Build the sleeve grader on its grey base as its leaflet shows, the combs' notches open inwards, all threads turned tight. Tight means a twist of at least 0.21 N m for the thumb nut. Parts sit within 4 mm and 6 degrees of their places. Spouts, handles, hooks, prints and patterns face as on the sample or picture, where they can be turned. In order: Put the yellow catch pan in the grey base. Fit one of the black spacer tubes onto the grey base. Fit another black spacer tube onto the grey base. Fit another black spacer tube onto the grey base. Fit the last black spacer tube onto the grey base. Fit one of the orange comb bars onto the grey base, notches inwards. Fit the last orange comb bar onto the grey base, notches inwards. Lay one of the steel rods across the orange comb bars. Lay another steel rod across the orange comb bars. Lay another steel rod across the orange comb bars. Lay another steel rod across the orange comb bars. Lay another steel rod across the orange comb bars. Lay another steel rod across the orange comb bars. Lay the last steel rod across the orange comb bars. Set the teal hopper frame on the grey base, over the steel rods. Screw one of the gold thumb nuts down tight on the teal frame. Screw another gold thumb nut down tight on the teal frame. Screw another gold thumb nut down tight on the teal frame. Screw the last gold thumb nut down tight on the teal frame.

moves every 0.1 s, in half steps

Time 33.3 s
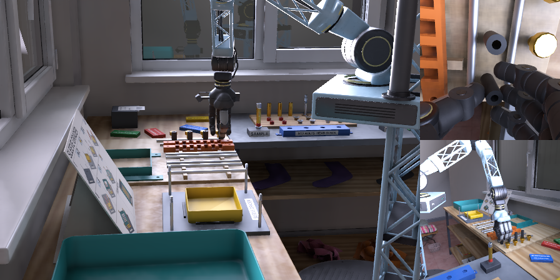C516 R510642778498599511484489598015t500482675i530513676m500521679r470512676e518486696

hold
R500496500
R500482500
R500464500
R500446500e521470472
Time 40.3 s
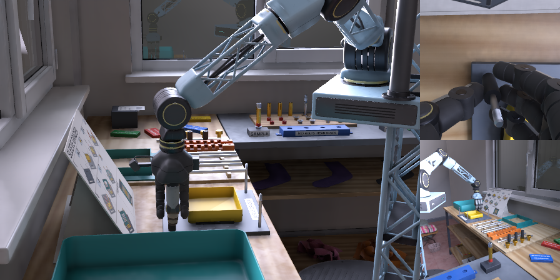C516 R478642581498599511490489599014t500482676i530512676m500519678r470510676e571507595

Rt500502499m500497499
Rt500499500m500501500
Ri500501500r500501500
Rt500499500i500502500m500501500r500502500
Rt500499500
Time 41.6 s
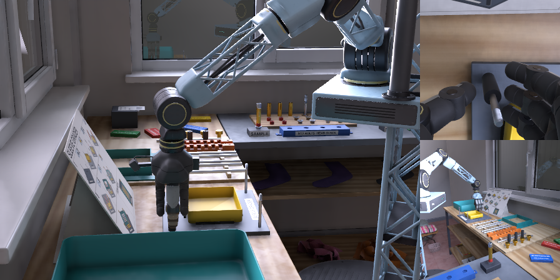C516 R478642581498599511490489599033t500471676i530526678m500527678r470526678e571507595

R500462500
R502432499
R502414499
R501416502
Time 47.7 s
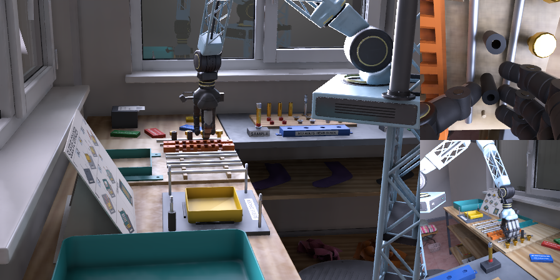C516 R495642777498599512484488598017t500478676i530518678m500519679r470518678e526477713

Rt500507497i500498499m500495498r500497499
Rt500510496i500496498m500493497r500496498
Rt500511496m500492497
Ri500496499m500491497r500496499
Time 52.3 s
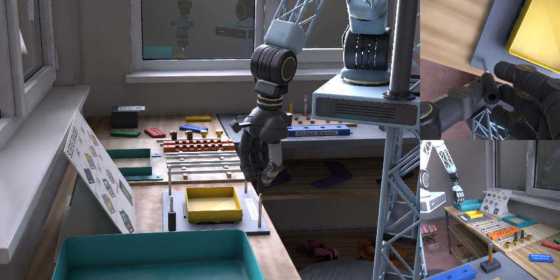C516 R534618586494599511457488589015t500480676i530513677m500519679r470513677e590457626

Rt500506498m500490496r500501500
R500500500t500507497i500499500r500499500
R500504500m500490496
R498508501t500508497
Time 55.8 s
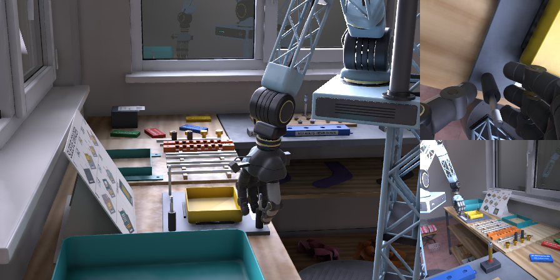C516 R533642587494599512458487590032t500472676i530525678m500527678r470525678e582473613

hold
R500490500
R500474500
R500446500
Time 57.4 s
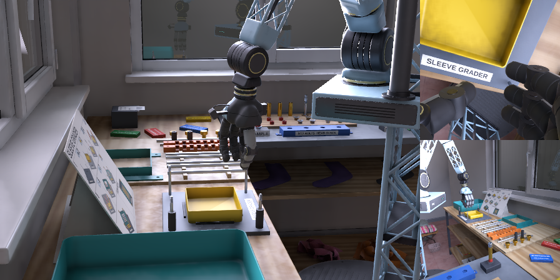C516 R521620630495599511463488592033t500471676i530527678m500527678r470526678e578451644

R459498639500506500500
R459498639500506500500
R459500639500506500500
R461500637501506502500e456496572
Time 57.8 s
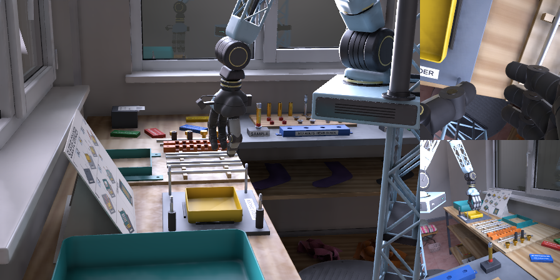C516 R512620659496599511467489594033t500471676i530527678m500527678r470526678e569449658

R462500634503506501500e458498573
R461500632502506499500e461502568
R460500631500506500500e465506562
R461500632500506500500e465506564
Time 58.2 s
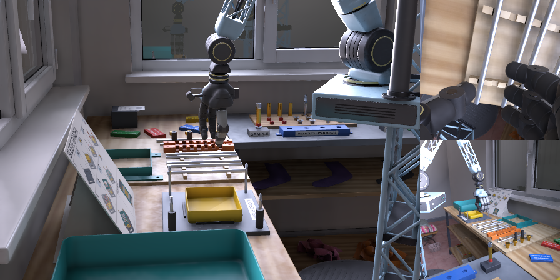C516 R504620686497599511471488595033t500471676i530527678m500527678r470526678e560449673

R463500632501506502500e465506568
R461500632501506502500e465508573
R460500635501506502500e466512576
R459498638502506499500e467516578
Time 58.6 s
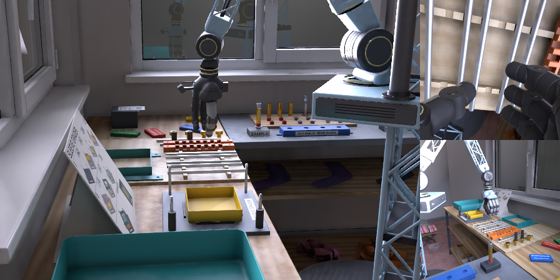C516 R497620710497599511474489596033t500471676i530527678m500527678r470526678e553451688

R459498639502506499500e469518577
R459500638500506500500e469520577
R459500639501506502500e471524577
R459504638501506502500
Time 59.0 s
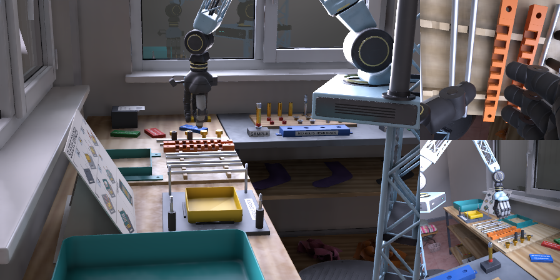C516 R488620741498599511479489597033t500471676i530527678m500527678r470526678e547455705

R460510635501506502500
R463524627500506500500
R468544608
R477558581501504502500
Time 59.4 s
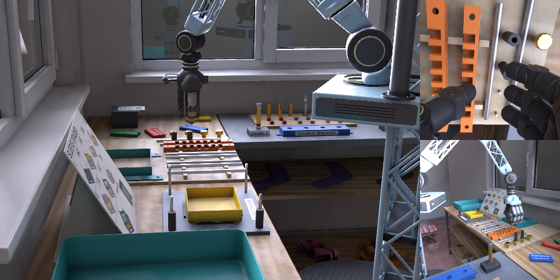C516 R480625767499599511482489598033t500471676i530527678m500527678r470527678e539464721

R486558546
R495544519
R499522503
R499506498
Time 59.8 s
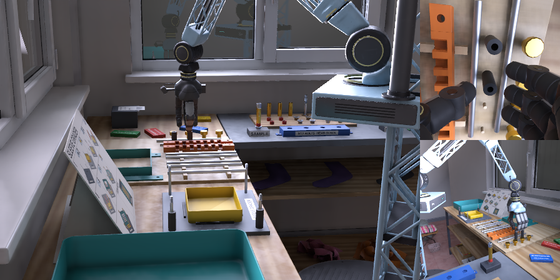C516 R479634773498599511484489598033t500471676i530527678m500527678r470527678e534471727

hold
hold
R507516501502500499500
R513532506
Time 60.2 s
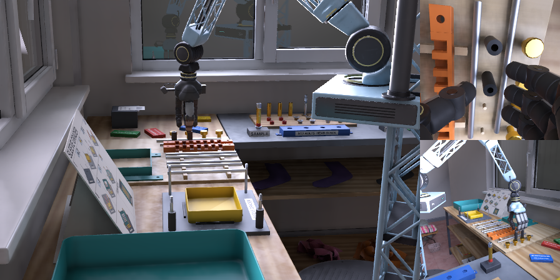C516 R479635774498599512484488598033t500471676i530527678m500527678r470527678e534471726

R511542506
R507538506
R503524503
hold
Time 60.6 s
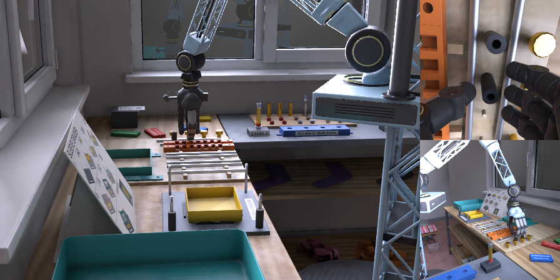C516 R481642775498599512484488598033t500471676i530527678m500527678r470527678e530475729

hold
hold
Rt500504500i500497500m500496500r500497500
Rt500508500i500493500m500492500r500493500
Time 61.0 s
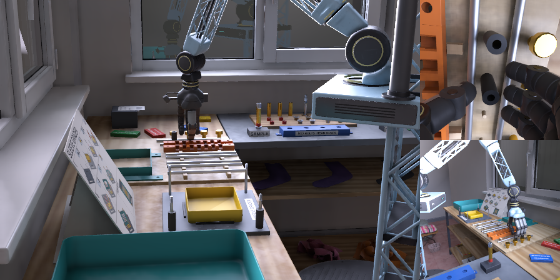C516 R481642775498599512484488598032t500471676i530526678m500527678r470526678e530476729

R500500500t500511500i500490500m500489500r500490500
Rt500506500i500495500m500494500r500495500
Rt500506500i500495500m500494500r500495500
Rt500503499i500499500m500497499r500500499
Rt500507497i500498499m500495498r500498499
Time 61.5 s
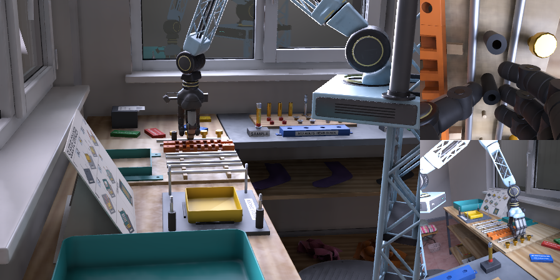C516 R481642775498599512484488598017t500479677i530517678m500519679r470517678e530476729

Rt500511495i500496498m500493496r500497498
Rm500492497r500496499
Rt500510496i500496499m500490497r500496499
Rm500489497
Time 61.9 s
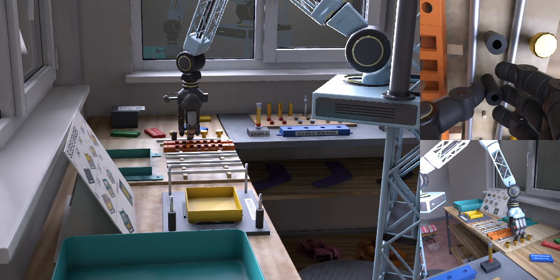C516 R481642775498599512484488598015t500483675i530514676m500521679r470514676e530476729

Rt500508497m500488496
R500490500
R500476500m500487496
R500456500
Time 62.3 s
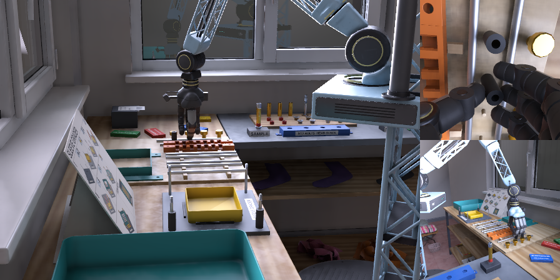C516 R481640775498599512484488598015t500483675i530512676m500521679r470513676e531474728

R499440498
R500434483
R498444458
R496458422
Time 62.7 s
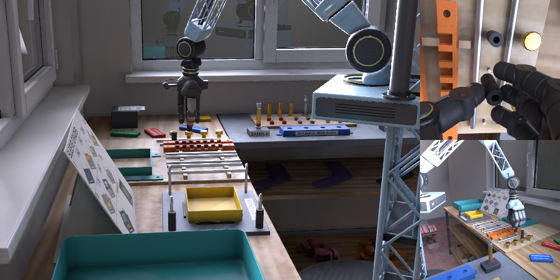C516 R481628771498599512484488598015t500483675i530512676m500521679r470513676e537466723

R491470392
R491478372
R491486366499502498500
R492490363
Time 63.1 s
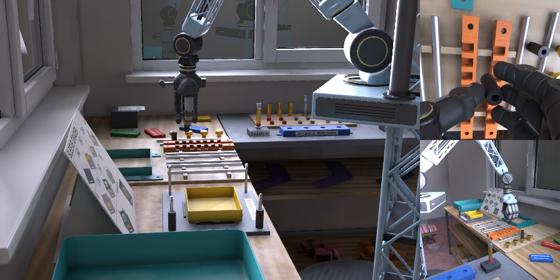C516 R479624747498599512484488598015t500483675i530512676m500521679r470513676e540461706

R491490361
R492490363500500500500
R492490363
R490490364
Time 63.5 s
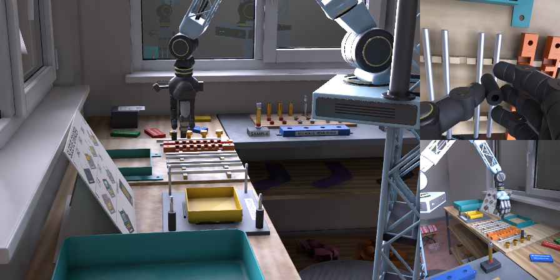C516 R477622719498599512485488598015t500483675i530512676m500521679r470513676e542459688

R489490362500502500500e517498426
R490490364
R490490364
R492490363t500507498m500486495
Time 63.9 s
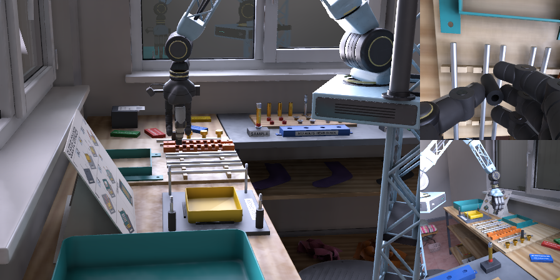C516 R475620691498599512486487598015t500483675i530512676m500521679r470513676e546459673

R491490361
R489490362
R489490362498502501500
R492492369
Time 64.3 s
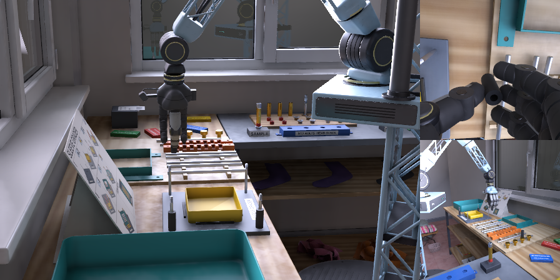C516 R473618663498599512486488598015t500482675i530512676m500520679r470513676e550461658

R492492380
R494496405
R495504435
R499506466
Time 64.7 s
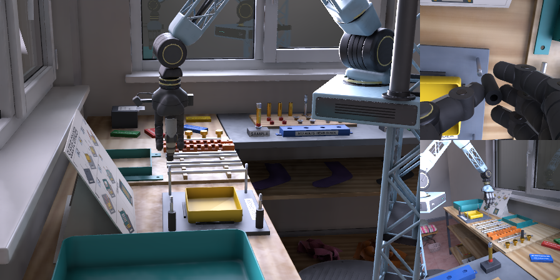C516 R472617643498599512487488598015t500482675i530512676m500520679r470513676e552465648

R498502486
R501500497
hold
hold
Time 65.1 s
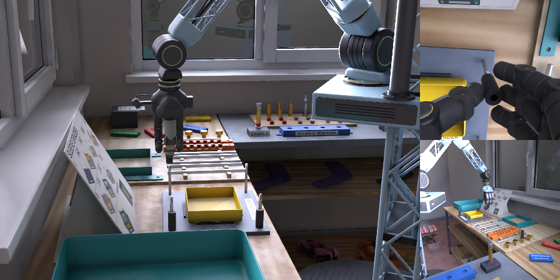C516 R472617641498599512487488598015t500482675i530512676m500520679r470513676e552465647

hold
hold
R500502500502500499500
R502506499505500502500
R501510497508500503500
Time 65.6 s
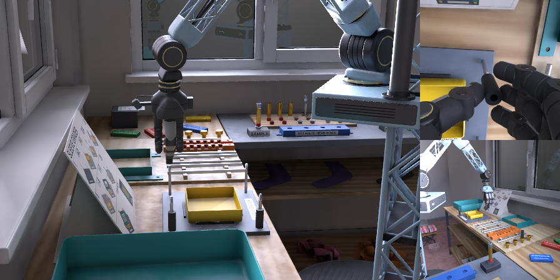C516 R472618641497599514487486598015t500482675i530512676m500520679r470513676e552466646

R502512499
R500512500
R499512503
R501508502
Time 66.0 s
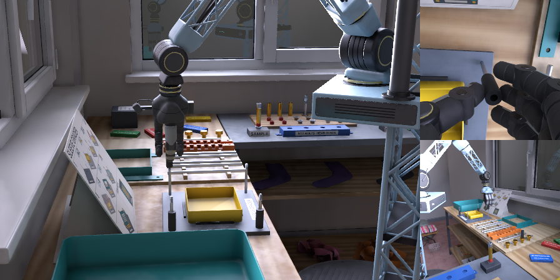C516 R472621641496599515487484598015t500482675i530512676m500520679r470513676e552467644

R501504502
hold
hold
R500518500
R500538500
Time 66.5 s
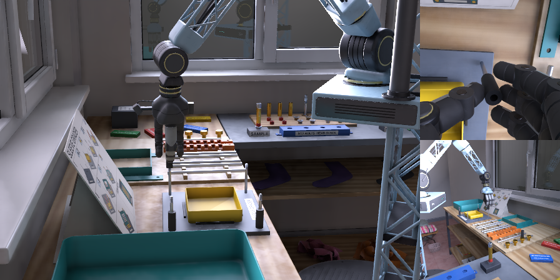C516 R472621641496599515487484598015t500482675i530512676m500520679r470513676e551468643

R500562500
R500572500
R503570501
R500560500
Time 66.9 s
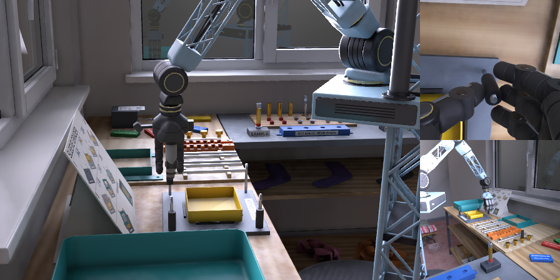C516 R472636641497599516487484598015t500482675i530512676m500520679r470513676e545476640

R500544500
R501530502
hold
R500502500
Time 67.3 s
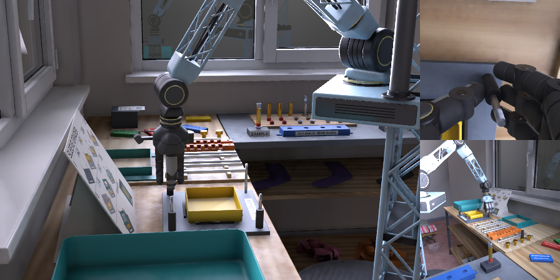C516 R472642641497599515487484598015t500482675i530512676m500520679r470513676e542480639

hold
R500500500
hold
Rt500504499m500493498
Rt500499500m500499500
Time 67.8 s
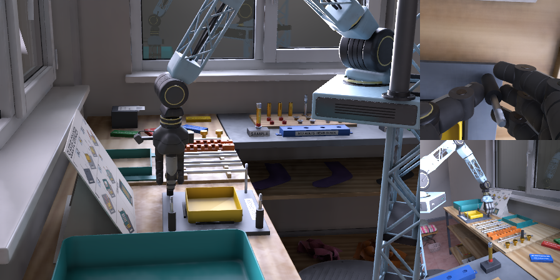C516 R472642641496599515487484598015t500482676i530512676m500520679r470513676e542480639

Ri500501500m500501500r500501500
hold
Rt500499500i500502500m500501500r500502500
Ri500502500m500501500r500502500
Rt500494499i500506500m500505499r500506500
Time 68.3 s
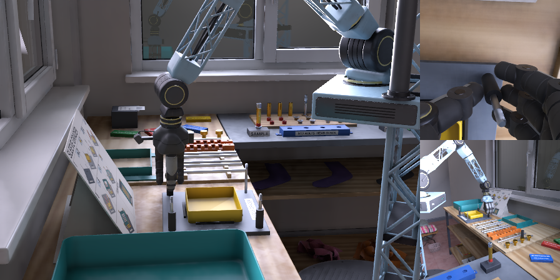C516 R472642641496599515487484598019t500480676i530514676m500522679r470514676e542480639

Rt500491500i500511501m500507499r500511501
Ri500511502r500510502
Rm500502500r500507502
Ri500504501m500499500r500504501
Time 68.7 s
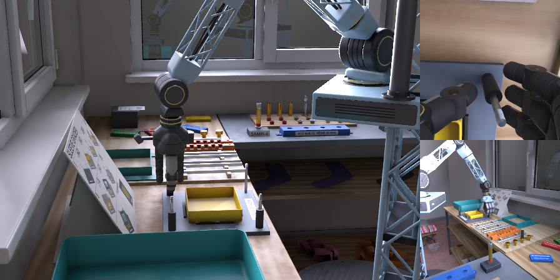C516 R472642641496599515487484598033t500472676i530525678m500529678r470525678e542480639

Ri500502500
R500490500
R500474500i500501500
R500448500
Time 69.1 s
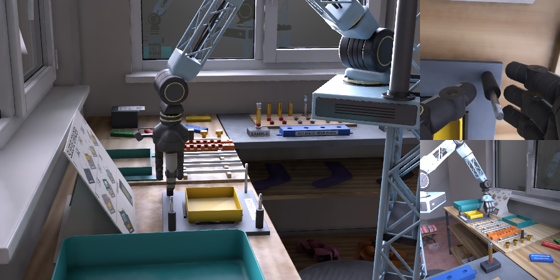C516 R472640641497599515487484598033t500471676i530526678m500527678r470527678e543479639

R500422500
R501416502
R502426504
R499448520501502497500
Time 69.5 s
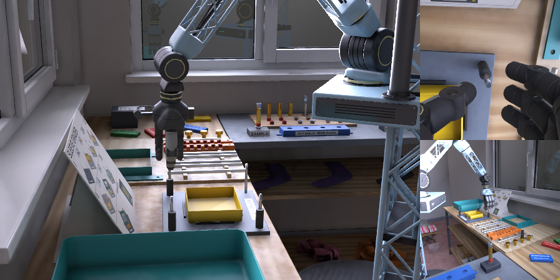C516 R472624641496599515487485598033t500471676i530526678m500527678r470527678e550470642

R498466548
R495482584500504500500
R493492615
R491496633497504499500
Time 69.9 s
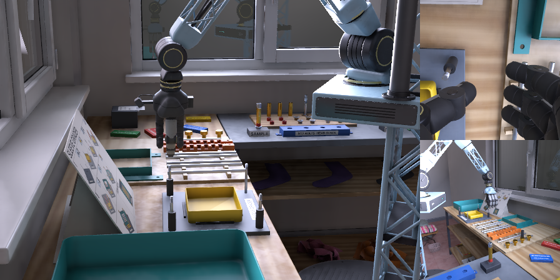C516 R471620659497599515489485598033t500471676i530527678m500527678r470527678e550465650

R491500642499504498500
R491500642499504498500
R492500641500504500500
R492500641498506501500
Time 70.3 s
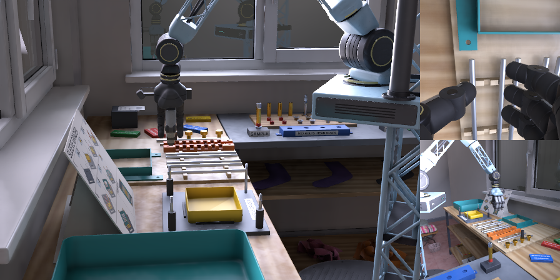C516 R469620688498599514492486599033t500471676i530527678m500527678r470527678e544463666

R491500642
R491498642500504500500
R491498642499504498500
R491500642499506498500
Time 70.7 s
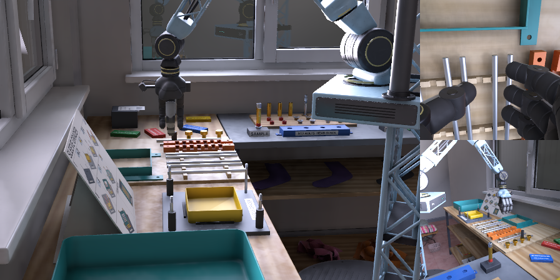C516 R467620717499599513495487599033t500471676i530527678m500527678r470527678e539463682

R491500642500506500500
R492500641e482510589
R491498642498504501500e486512592
R492506641498504501500e482520589
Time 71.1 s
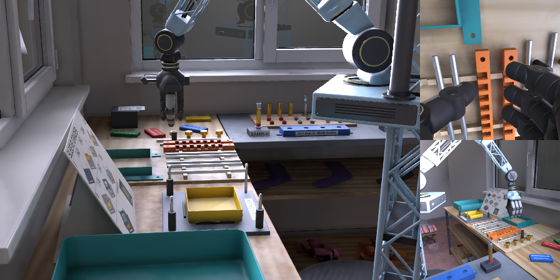C516 R466620742500599512498488599033t500471676i530527678m500527678r470527678e535465700

R490516636498504501500
R492532620500504500500
R492550603
R496558571501502502500
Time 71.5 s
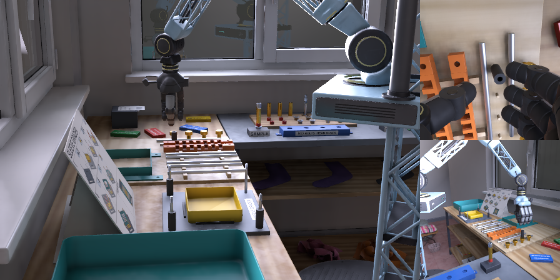C516 R464628769501599511500489599033t500471676i530527678m500527678r470527678e530473716

R498554538501502502500
R501534513
R500516500
hold
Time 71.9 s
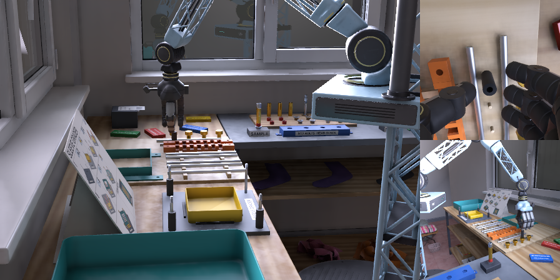C516 R464634772500599512501488599033t500471676i530527678m500527678r470527678e526478721

hold
hold
R504516500
R510532503
R512544504
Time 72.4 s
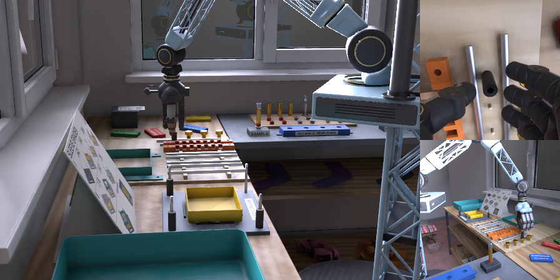C516 R465637772500599512501488599033t500471676i530527678m500527678r470527678e525480721

R509538505
R505524502
R501510502500500500500
hold
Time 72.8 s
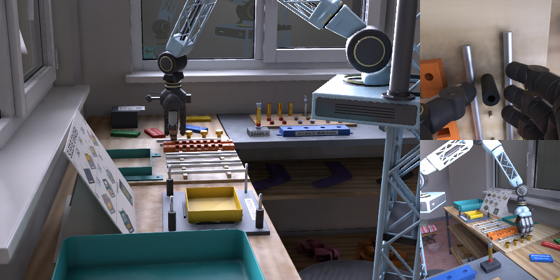C516 R466643773500599512501488599033t500471676i530527678m500527678r470527678e523483723

hold
Rt500504500i500497500m500496500r500497500
Rt500507500i500493500m500493500r500493500
Rt500510500i500490500m500490500r500490500
Rt500502500i500499500m500499500r500499500
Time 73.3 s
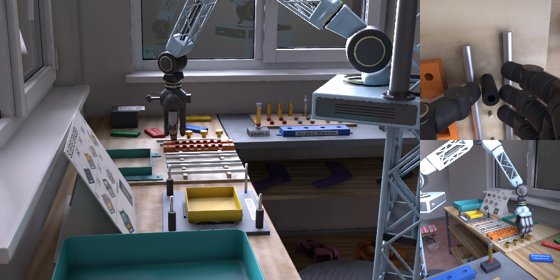C516 R466642773500599512501488599019t500478676i530520678m500520678r470520678e523483723

Rt500506498i500498499m500497499r500498499
Rt500501500i500498500m500499500r500498500
Rt500500501i500496500m500499500r500496500
Rt500499500i500496500
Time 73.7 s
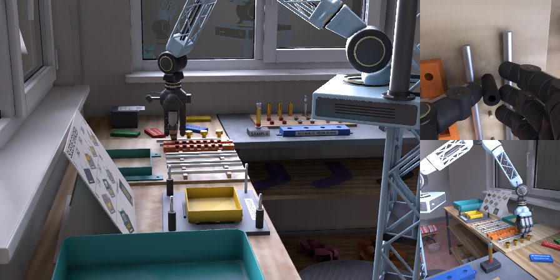C516 R466642773500599512501488599018t500478676i530518678m500520678r470518678e523483723

Rt500502499i500501500m500499499r500501500
Rt500507497i500499499m500496498r500499499
Rt500511496i500497498m500494498r500497498
hold
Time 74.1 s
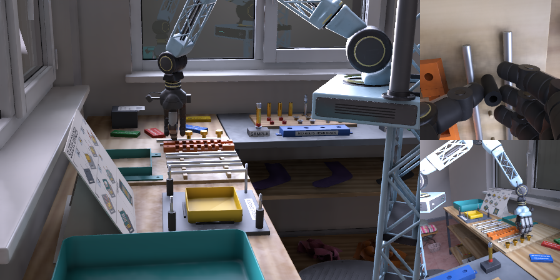C516 R466642773500599512501488599015t500482675i530516676m500520678r470516676e523483723

Rm500493498r500497499
Ri500498500m500491498
Rm500490497
Rr500499500
hold
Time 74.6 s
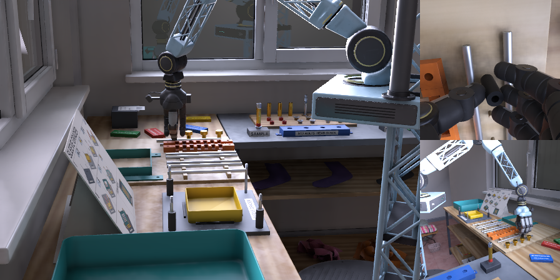C516 R466642773500599512501488599015t500483674i530513676m500521678r470514676e523483723

Rm500489497
R500490500
R500474500t500507498
R500454500
R501438497
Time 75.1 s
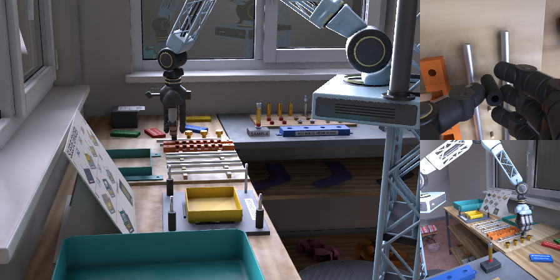C516 R466638773500599512501488599015t500483675i530513676m500521679r470513676e525480722

R510436481
R522442452
R539458420
R550470395499498498500
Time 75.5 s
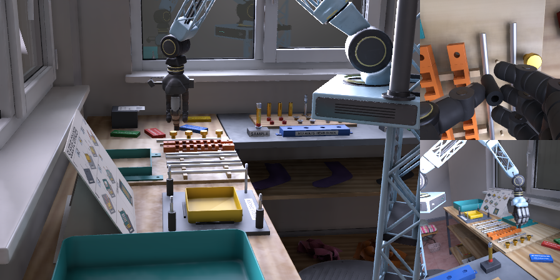C516 R470626764499599512501488599015t500483675i530513676m500521679r470513676e532469715

R560480381
R563486373499498498500i500499500m500488496r500499500
R564490370500498500500
R564490370
